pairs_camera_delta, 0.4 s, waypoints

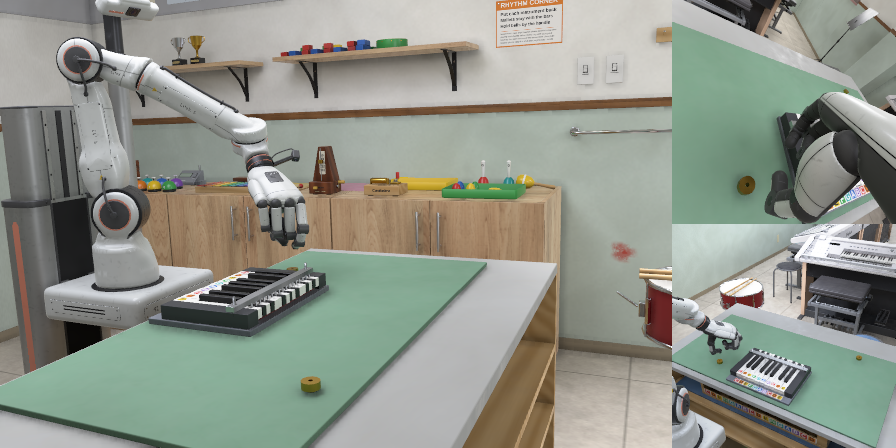R -107 56 1493, 6 99 16, 50 11 -86, 23, tips 23 35 155, 24 98 157, 9 62 105, -14 57 94, -31 55 84. Base. Camera 387, -4 -98 -17

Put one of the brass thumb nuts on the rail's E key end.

position x=+2 y=-5 z=+42 rotation rx=+1.3 ry=+5.3 rz=+2.0 grip=+1 thumb thumb_x=+0 thumb_y=-1 thumb_z=+0 index index_x=+0 index_y=+0 index_z=+0 middle middle_x=+0 middle_y=+0 middle_z=+0 ring ring_x=+0 ring_y=+0 ring_z=+0 little little_x=+0 little_y=+0 little_z=+0
